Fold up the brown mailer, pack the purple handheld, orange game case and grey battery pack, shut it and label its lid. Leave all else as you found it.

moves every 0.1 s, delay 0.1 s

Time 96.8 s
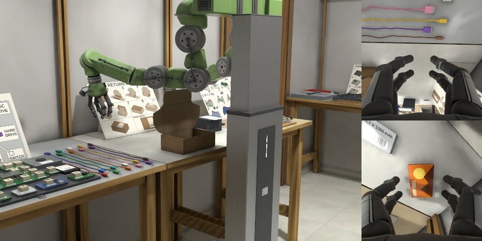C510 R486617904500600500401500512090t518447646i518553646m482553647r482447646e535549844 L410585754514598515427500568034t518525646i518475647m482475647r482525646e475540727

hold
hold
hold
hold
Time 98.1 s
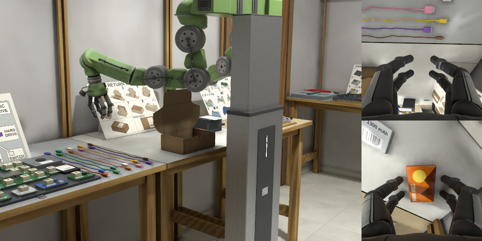C510 R487620903500600500401500512072t518457646i518545646m482546647r482455646e535550844 L410585754514598515427500568034t518525646i518475647m482475647r482525646e475540727

Ri500488500m500488500r500512500
Rt500503500i500490500m500488500r500511500
Rt500508500i500495500m500495500r500505500
Rt500501500i500498500
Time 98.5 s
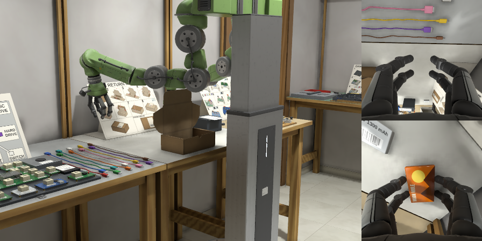C510 R486620903500600500401500512056t518462646i518534647m482535647r482464647e535550843 L410585754514598515427500568034t518525646i518475647m482475647r482525646e475540727

Rt500506499i500488497m500488497r500513497
Rt500513497i500477494m500477494r500523494
Rt500517496i500474492m500473492r500528492
Ri500475493m500475493
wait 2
R501494499r500527493
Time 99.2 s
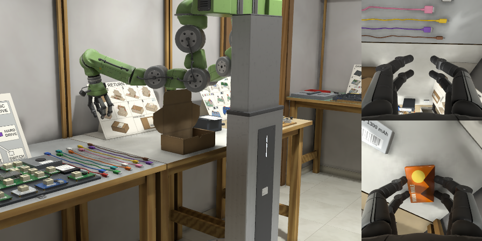C510 R487620903500600500401500512052t518464646i518532646m482534646r482465646e535550843 L410585754514598515427500568034t518525646i518475647m482475647r482525646e475540727

R501486499
R501474500
R501461499
R502453498
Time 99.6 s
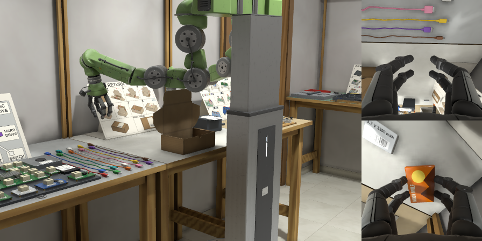C510 R487613903500600500401500512052t518464646i518532646m482534646r482465646e536549843 L410585754514598515427500568034t518525646i518475647m482475647r482525646e475540727

R506452495
R510464491
R515485486
R515499487
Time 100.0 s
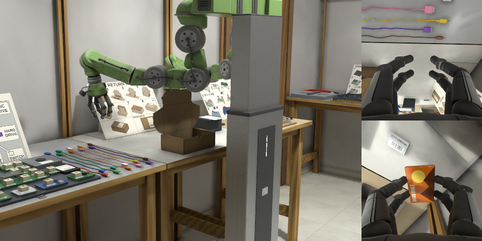C510 R489596901499600501401499512052t518464646i518532646m482534646r482465646e537546842 L410585754515598515427500568034t518525646i518475647m482475647r482525646e475540727

R509501493
hold
hold
hold
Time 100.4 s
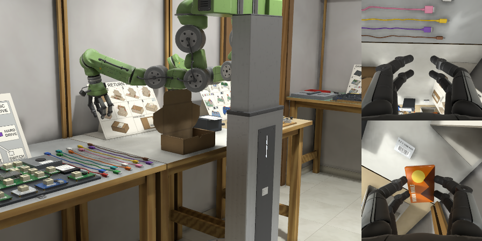C510 R492596898500600500401500512052t518464646i518532646m482534646r482465646e540548839 L410585754514598515427500568034t518525646i518475647m482475647r482525646e475540727

B497501500
B489504500
B478508500
B466511499
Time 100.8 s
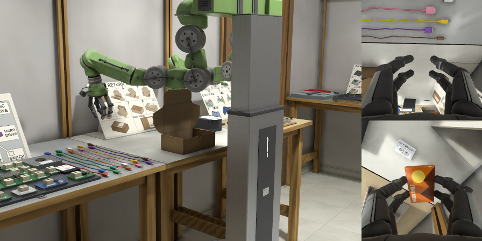C510 R493597896500600500401501512052t518464646i518532646m482534646r482465646e541548837 L411585752515598515427501568034t518525646i518475647m482475647r482525646e476540726

B456515499
B447518499
B442520499
B439521499
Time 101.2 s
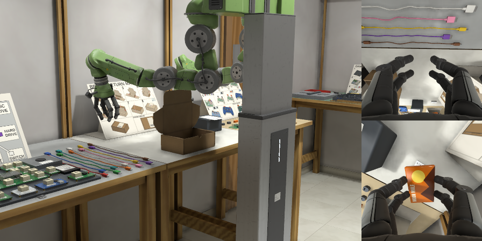C510 R504596878500600500401500512052t518464646i518532646m482534646r482465646e550548821 L422585733514598515427500568034t518525646i518475647m482475647r482525646e486540710

B438521500
B439521500
B443520499
B449518499
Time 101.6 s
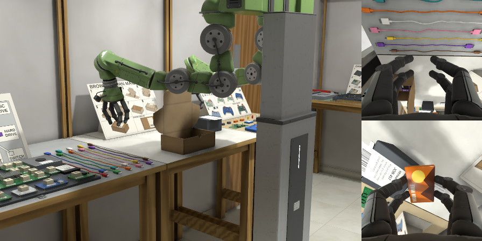C510 R518596853500600500401500512052t518464646i518532646m482534646r482465646e563548797 L435585709515598515427500568034t518525646i518475647m482475647r482525646e498540686

B457514499
B467511500
B479507500
B491503500
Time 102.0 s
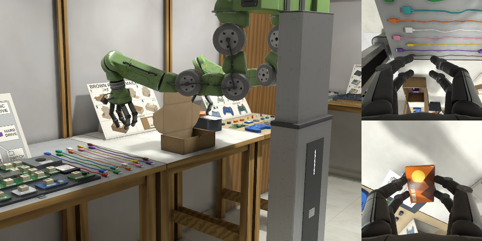C510 R527596837500600501401500512052t518464646i518532646m482534646r482465646e573548780 L444585693514598515427500568034t518525646i518475647m482475647r482525646e508540669

hold
hold
hold
R502498498
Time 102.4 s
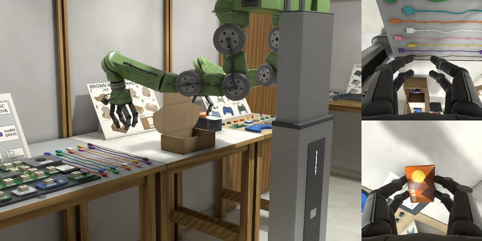C510 R527597838500600500401500512052t518464646i518532646m482534646r482465646e574548778 L444585694515598515427501568034t518525646i518475647m482475647r482525646e509540667

hold
hold
hold
hold
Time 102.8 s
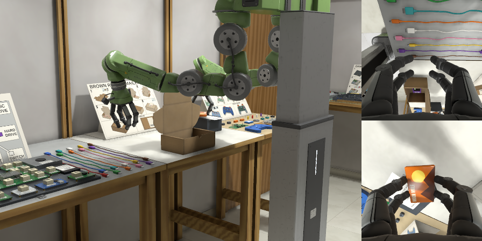C510 R527596837500600500401500512052t518464646i518532646m482534646r482465646e574548777 L445585693514598515427500568034t518525646i518475647m482475647r482525646e509540666

R505500489500493500500
R512500476500486500500
R518499463500479500500
R522498455500474500500
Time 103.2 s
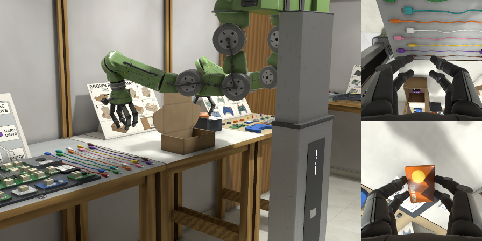C510 R530597831500600501400500499052t518464646i518532646m482534646r482465646e577550773 L444585693515598515427501568034t518525646i518475647m482475647r482525646e509540667

R524499451499471500500
R524501450499470499500
R522501450499470499500
R520501451499471499500
